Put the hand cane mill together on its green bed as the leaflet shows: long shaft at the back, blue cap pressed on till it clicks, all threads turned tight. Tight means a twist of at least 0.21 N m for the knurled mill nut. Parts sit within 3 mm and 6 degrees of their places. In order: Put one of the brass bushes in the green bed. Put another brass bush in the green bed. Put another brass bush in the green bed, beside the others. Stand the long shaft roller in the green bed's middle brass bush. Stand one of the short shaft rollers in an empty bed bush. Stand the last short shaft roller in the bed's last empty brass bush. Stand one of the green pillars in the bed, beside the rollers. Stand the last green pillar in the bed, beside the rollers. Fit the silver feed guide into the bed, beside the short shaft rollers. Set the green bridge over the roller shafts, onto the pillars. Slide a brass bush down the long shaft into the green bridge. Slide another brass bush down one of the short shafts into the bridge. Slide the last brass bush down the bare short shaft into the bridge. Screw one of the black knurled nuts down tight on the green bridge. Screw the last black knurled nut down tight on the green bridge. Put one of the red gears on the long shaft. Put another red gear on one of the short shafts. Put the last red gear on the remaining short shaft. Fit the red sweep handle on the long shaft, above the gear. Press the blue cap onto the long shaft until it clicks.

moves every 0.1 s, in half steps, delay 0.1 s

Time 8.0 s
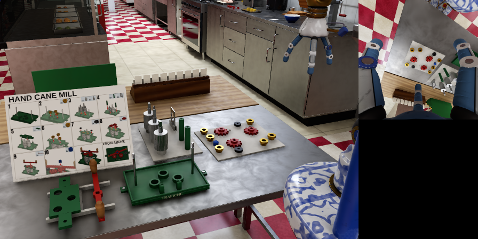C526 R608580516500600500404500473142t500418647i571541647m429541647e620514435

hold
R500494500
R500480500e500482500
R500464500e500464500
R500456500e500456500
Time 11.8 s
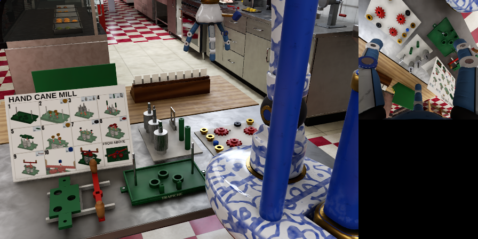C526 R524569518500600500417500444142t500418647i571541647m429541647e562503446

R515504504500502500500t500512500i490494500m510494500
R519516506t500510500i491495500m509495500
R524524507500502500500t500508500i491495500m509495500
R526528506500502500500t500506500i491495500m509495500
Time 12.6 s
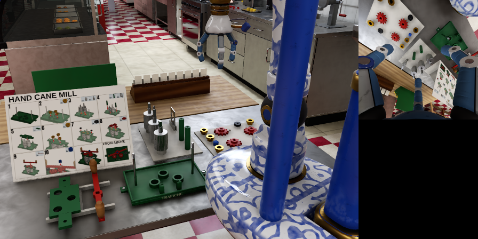C526 R533579521500600500416499446100t500439647i549528647m451528647e563503446

R511562502502504499500t500508500i490494500m510494500
R509564503500504500500t500508500i490494500m510494500
R507564503500504500500t500508500i490494500m510494500
R506566501500504500500t500508500i489494500m511494500
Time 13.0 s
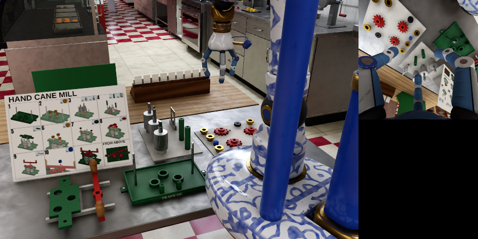C526 R535594522500600499414500449075t500449647i537521647m463521647e562504449

R506566501502504499500t500511500i495497500m505497500
R506566501502504499500t500512499i495497499m505497499
R504564502501504502500t500513499i497498499m503498499
R503564501501504502500t500507498i487493496m513493496
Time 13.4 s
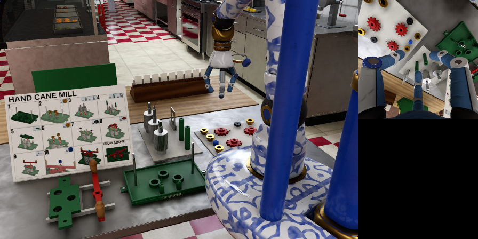C526 R536609522500600499413500452054t500463647i529517647m471517647e559505455

R503566501502504499500t500501500i498499500m502499500
R503566501502506499500t500503500i497498500m503498500
R503566501t500515496i486492494m514492494
R503566501500504500500t500500501i503502501m497502501
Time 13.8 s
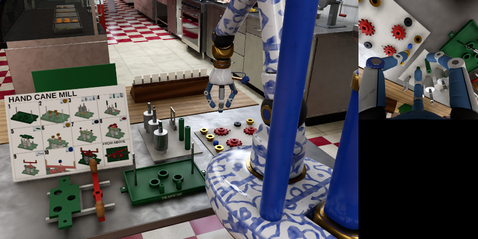C526 R537622522500600500411500454042t500467646i524514646m476514646e556507462

R503566501500504500500t500497501
R502566499501504502500
R502564499t500498501
R500564500
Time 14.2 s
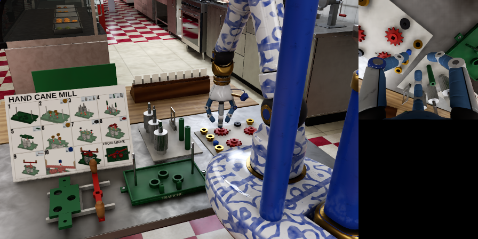C526 R537637522500600499410500457043t500470646i525515646m475515646e552512472

R500564500
R500562500
R502554499
R501544502
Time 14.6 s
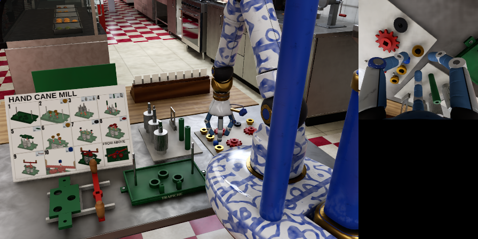C526 R537653522500600499410500457046t500469647i526516647m474515647e549518483

R500534500
R500524500
R500512500
hold
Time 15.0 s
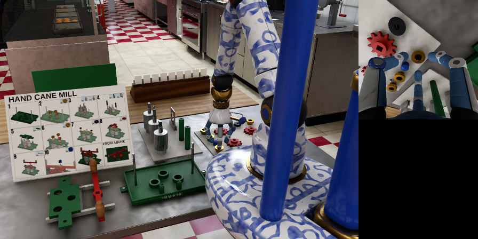C526 R537660522500600500410500457046t500469647i526516647m474515647e547523489

hold
R502510499
R501522497t500504500i498498500m502499500
R502526499t500509500i493496500m507496500
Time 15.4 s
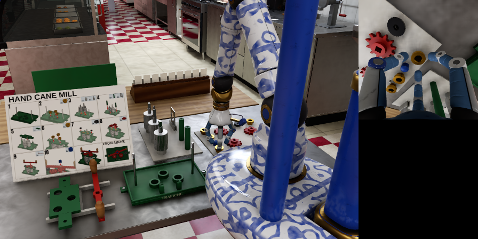C526 R537662522500600500410500457045t500469647i526516647m474515647e547524490

R502522499t500507500i494497500m506497500
R500512500t500506498i492496498m508496498
R500504500t500512495i485491493m515491493
Rt500518492i478487488m522487488
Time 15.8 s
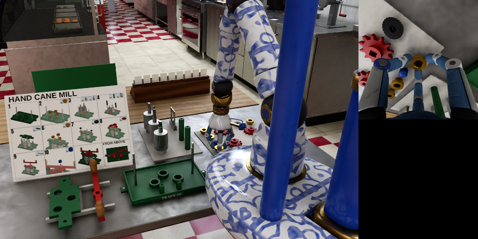C526 R537666522500600500410500457030t500477646i520512646m480512646e546527493

Rt500518492i478487488m522487488
R500498500
Ri480488488m521488488
hold
hold
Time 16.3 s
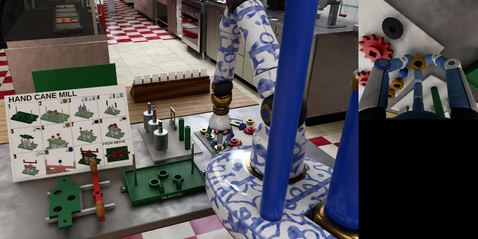C526 R537666522500600500410500457027t500479646i518511645m481510646e546527493

R497470499
R492442496
R474438486502500499500
R451448478
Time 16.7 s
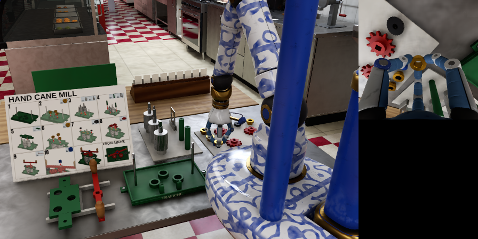C526 R536657521500600500410500457027t500479646i518511645m481510646e547523488

R422470461502498499500
R402490446503498501500e442492455
R393504435e433500456
R394510427503500501500
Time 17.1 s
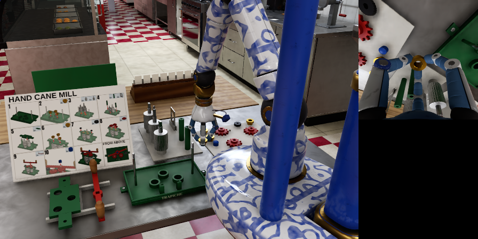C526 R518652511500600502410501456027t500479646i518511645m481510646e539518477

R400512421504500502500
R404512416
R411512413502498503500
R421514413i480487489m522489488
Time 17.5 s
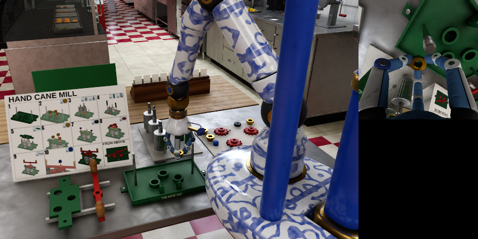C526 R499655496500600504410502457027t500479646i518511645m481510646e524520466

R444520432501500502500
R466524458501500502500
R485514481
R497504495
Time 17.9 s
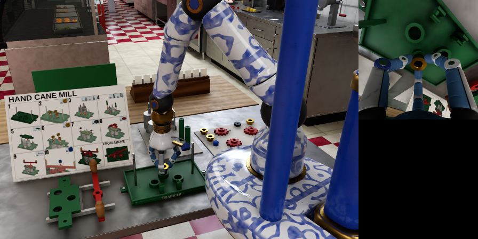C526 R485660480499600506410502456027t500479646i519511646m482511646e515523456

hold
hold
R501502504
R501506509500498500500
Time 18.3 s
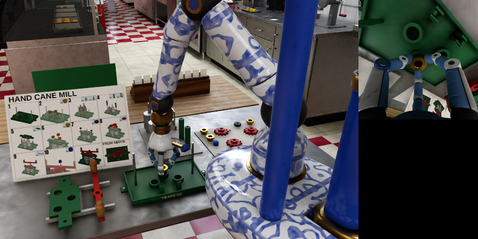C526 R485660480498600506410501456027t500479646i519511646m482511645e514523456

R500506507
R499504503
R501502497
R502502496
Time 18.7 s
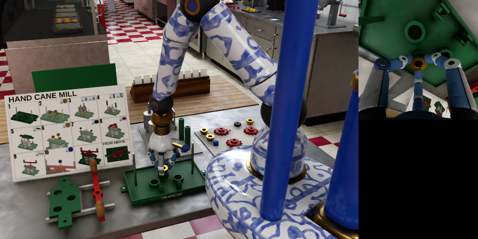C526 R485661481498600506411501455027t500479646i519511646m482511645e514524458

R501502497
R500504500496500498500
R499510503491500497500
R499512506488500496500
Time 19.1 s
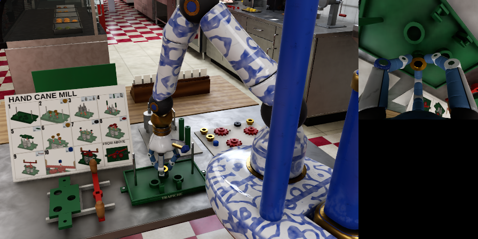C526 R485662481499600504411501455027t500479646i519511646m481511646e513525458

hold
R500502500497500499500
R500500500
hold
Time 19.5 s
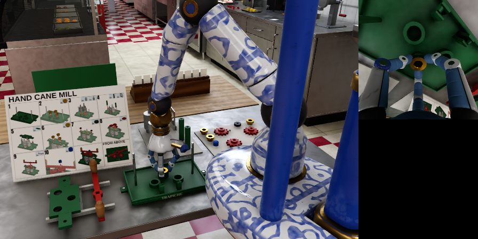C526 R485664481501600499411500455027t500479646i519511646m481511645e513527463

Rt500513495i484490492m516491492
Rt500504499i494497498m506497498
Rt500499500i500501500m499500500
Ri501501500
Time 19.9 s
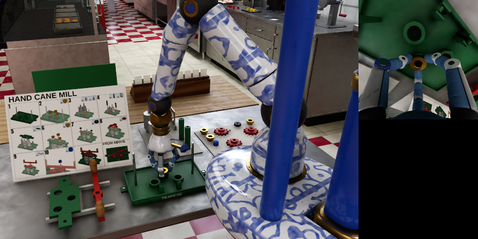C526 R485664481501600499411500455028t500478647i519511646m481511646e513527463

Rt500499499i501501499m499501499
Rt500498499i502501499m499501499
Rt500495500i504502500m496502500
Rm496502501
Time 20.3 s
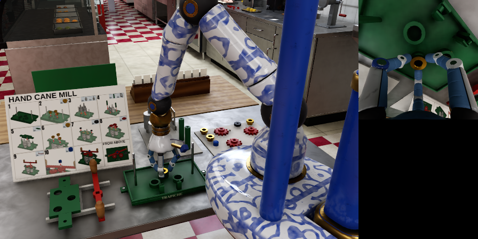C526 R485664481501600499411500455033t500475646i521513646m479512645e513527463

hold
Rt500498501i502501501m498501501
R500496500t500497500i503501500m497502500
R501474502
R505448504
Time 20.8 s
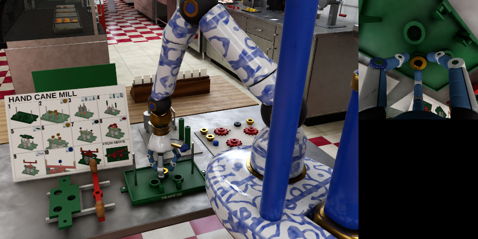C526 R485664481501600499411500455041t500471647i525515647m475514646e513527463

R516432516e543460478
R528430537499502498500
R546442563499504498500
R563458585500506500500
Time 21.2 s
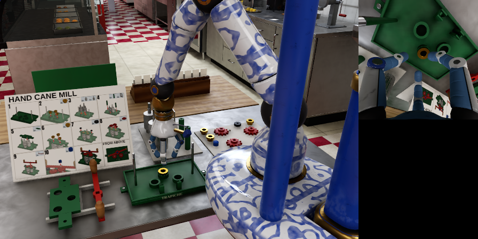C526 R488650486501600499410500456046t500469646i527515646m473516646e523518460

R573470596500506500500
R575476599
R576480601502504499500
R574480602502506499500
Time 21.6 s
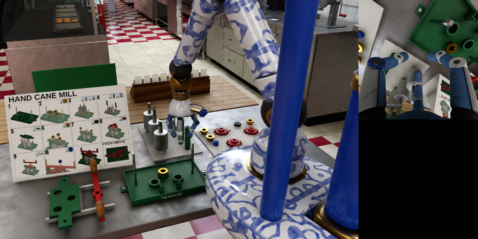C526 R503642506500600499409500459046t500469646i527515646m473516646e534515467

R574482602
R575490599502504499500
R569510591502504499500e512526550
R560532580502504499500e505536557
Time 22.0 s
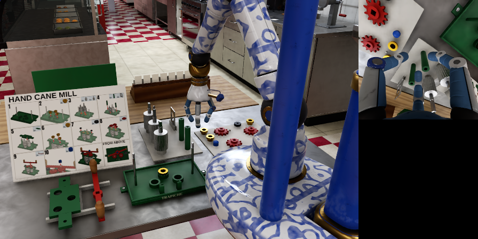C526 R520639529500600499408500462046t500469646i527515646m473516646e541517477

R546562563502504499500e500546563
R532582543503504501500e495552564
R516580523
R505562507
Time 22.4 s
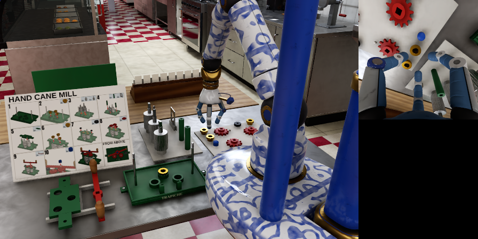C526 R530651543500600499406500465046t500469646i527515646m473516646e541527491

R500536500
hold
hold
hold
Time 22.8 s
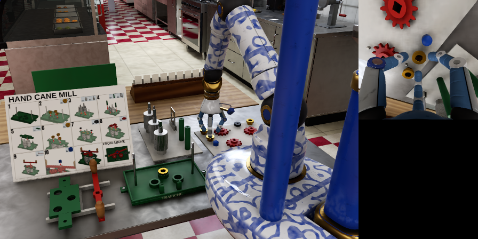C526 R531660544500600500406500465046t500469646i527515646m473516646e540532496

hold
R499512498
R499524498t500502500i498499500m502499500
R499526498t500507500i493497500m506496500
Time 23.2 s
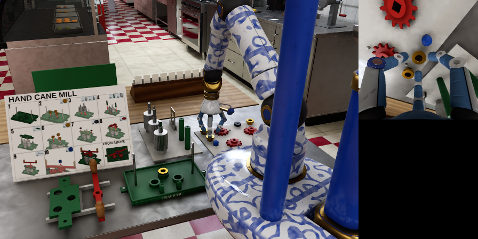C526 R531661544500600500406500465046t500469646i527515646m473516646e540533496

R499522498t500511500i490495500m510494500
R499512498t500508500i494496500m507496500
R500504500t500504499i494496498m506497498
R500502500t500509496i487493494m512493494
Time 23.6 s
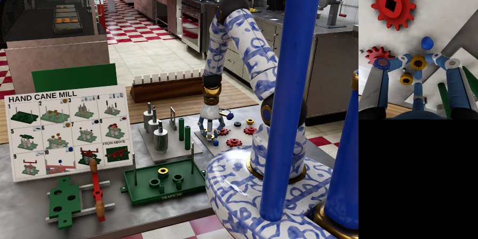C526 R531665544500600500406500465030t500477647i520512647m480512647e540536498

Rt500515493i480489489m519489489
Rt500516492i479488488m520488488
hold
R500496500
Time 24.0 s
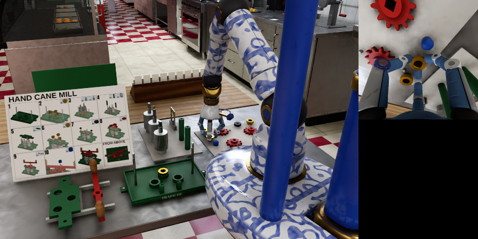C526 R531666544500600500406500465027t500479646i518511646m481511645e540536499

R499472498m520489489
R495446493
R484428480500504500500
R468420464500508500500
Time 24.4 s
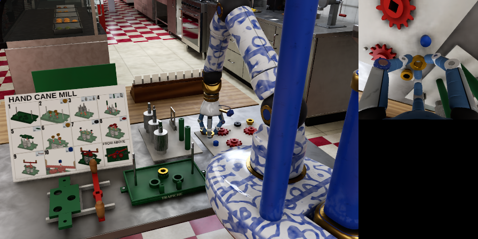C526 R530660543500600500406500465027t500479645i518511646m481511645e540532495

R452426441500510500500
R441438421501510502500
R439448411501508502500
R440452405500508500500
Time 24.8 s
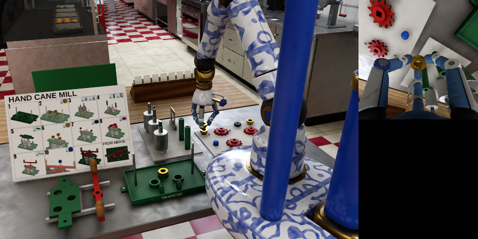C526 R521644531499600502404500472027t500479645i518511646m481511645e539520479

R445454402500510500500
R448456400500510500500
R452462395500510500500
R456470392499508503500
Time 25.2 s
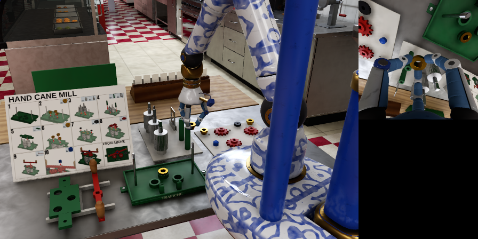C526 R509634510499600503402500478027t500479645i518511646m481511645e540511462

R462490395499508503500
R470514402500510500500
R477546416500508500500i481487488
R483572432500508500500e442518493
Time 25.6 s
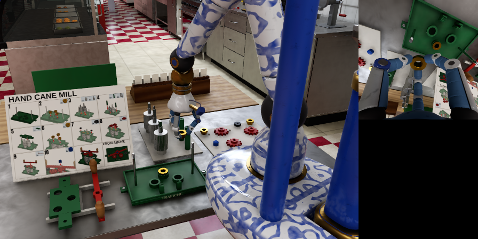C526 R501632487499600505401500485027t500479645i518511646m481511645e543507450

R490592454500506500500e419534509
R494600470499504503500e412546526
R498586487e428546532
R501562497e450538529
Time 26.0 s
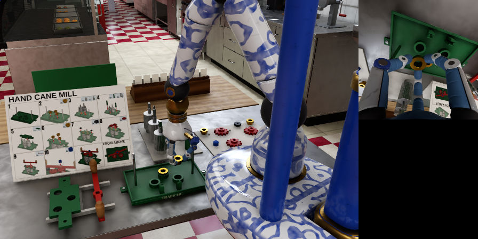C526 R498651475499600505401500490027t500479645i518511645m481511645e526514452

R502532499500500500500e476520519
hold
hold
hold
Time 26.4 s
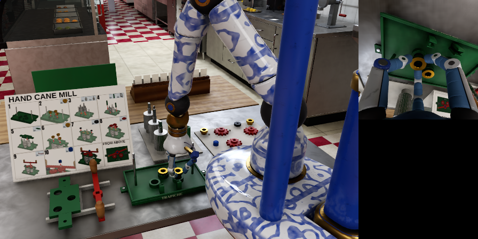C526 R498659475499600505400500490027t500479645i518511645m481511645e519519455

hold
hold
R500506500503500501500
R498510501504500499500
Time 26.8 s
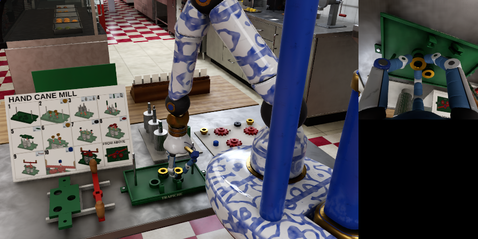C526 R498659475499600506400499490027t500479645i518511645m481511645e520519456

R497508499
R501504497
R503502498
R502502496
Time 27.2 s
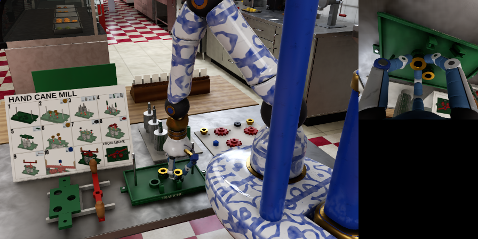C526 R498661475499600507400500490027t500479645i518511645m481511645e517521454

R501504497
R500506500497500499500
R499508503491500497500
R499510506487500495500
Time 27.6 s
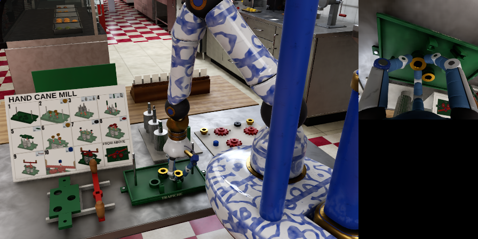C526 R498662474500600506400500490027t500478645i518511645m481510645e517521455

R498508504491500497500
R498502501
hold
hold
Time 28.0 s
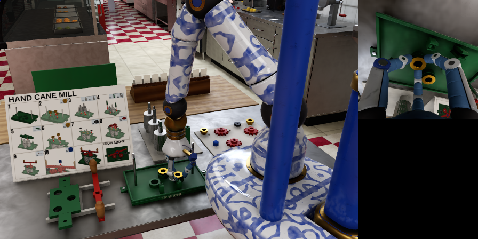C526 R498663475502600500400502490027t500478645i518510645m481510645e517523461

Rt500508497i490494496m511495496
Rt500499500i499500500m501500500
Ri501500500m499500500
Rt500499500i501500500m499501500
Rt500499499i501501499m499501499
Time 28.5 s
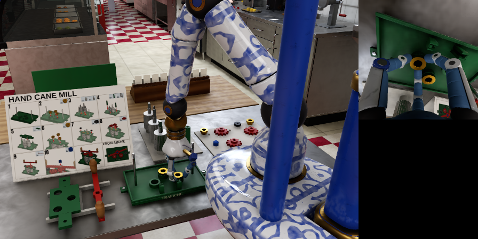C526 R498663475502600500400502490030t500476646i520511646m479511646e517523461

Rt500498499i502501499m498501499
Rt500497500m497501500
Ri502501500m498501500
R500486500t500496501i504502501m497502501
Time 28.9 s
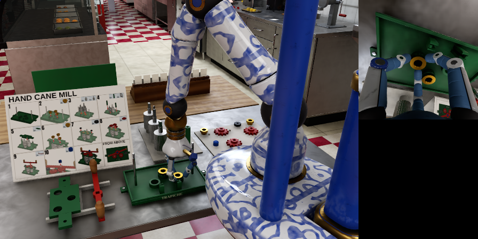C526 R498663475502600500400502490035t500474645i522512645m477512645e517523461

R500464500t500496501i504503501m497503501
R504436502
R503408505
R505392514i501501501m499501500
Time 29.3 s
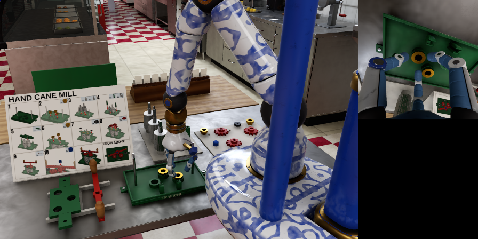C526 R498655475501600500400501490043t500470646i525515646m474515646e523518457

R508386526
R513396544
R520416561
R527444578
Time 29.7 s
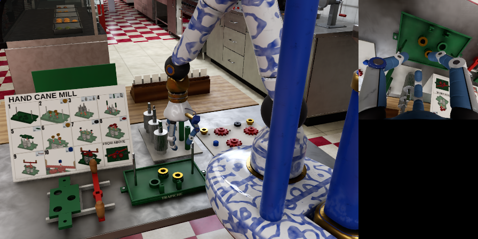C526 R500632481501600500400501490045t500470647i526516647m474516646e542507450

R531472595500500500500
R533502606
R536526609
R536542609
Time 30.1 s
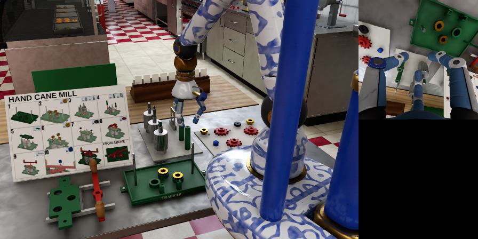C526 R506625501501600500400501490045t500470646i526516647m474516646e545508455

R536550606
R536552606
R535554604
R535554604e483554582
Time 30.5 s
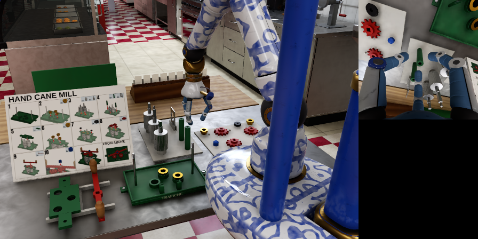C526 R514635524501600499400501490045t500470647i526516647m473516646e538516472

R536554606501502502500e489560580
R534558600
R532564592
R522564572
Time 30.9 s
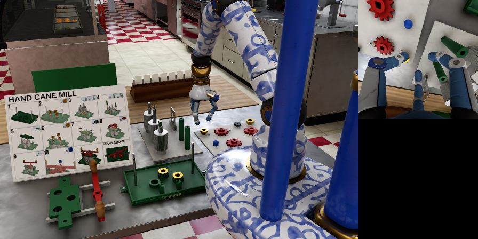C526 R520645545501600498400501491045t500470647i526516647m473516646e535529490

R514560541
R507542517
R502518506
hold
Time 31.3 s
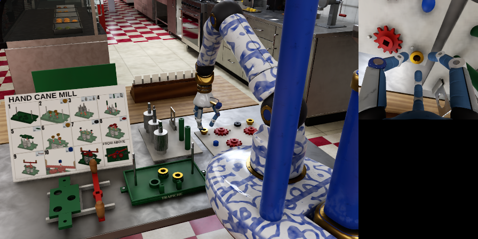C526 R525659558500600499400500491045t500470647i526516647m473516646e536540500

hold
hold
hold
R501512502
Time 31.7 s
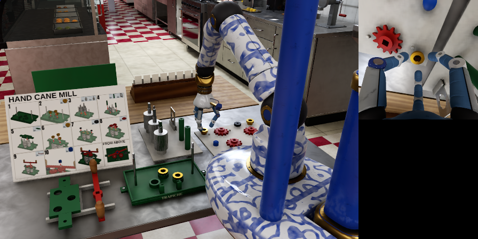C526 R525660558500600499400500491045t500470647i526516647m473516646e536540501

R502524503t500503500i498498500m502499500
R499528503t500508500i493495500m507496500
R500524500t500511500i490494500m510494500
R502512499t500502499i496498499m503498499
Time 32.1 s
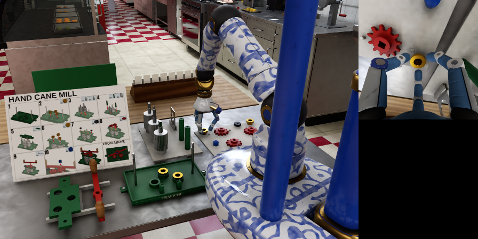C526 R525664558500600499400500491040t500473647i524514647m476514646e536543503

R500504500t500508497i489494495m510494496
R500502500t500514494i482489490m517490491
Rt500518492i478487487m522488488
hold
